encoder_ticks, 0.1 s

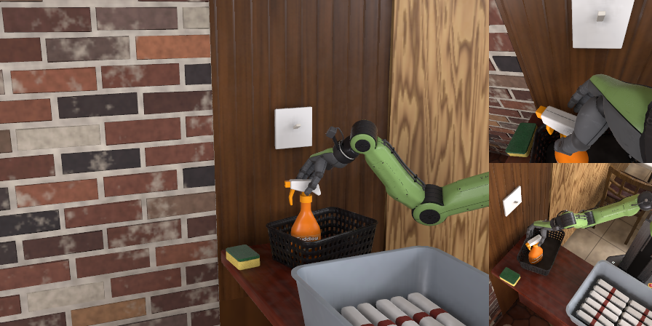R joints 49 43 91 -104 84, 588 -539 206, 57 -8 -82, -11 -99 2, 60, tips 16 5 124, 20 80 126, 4 79 126, -12 79 122. Torso joints 682. Camera 1219 773 600, -32 -92 -22, -94 34 -2
2601,2537,3084,863,3008,60,16,5,124,20,80,126,4,79,126,-12,79,122,682

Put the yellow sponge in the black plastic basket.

2604,2537,3085,860,2996,82,16,-2,124,21,94,126,4,94,126,-12,94,121,682
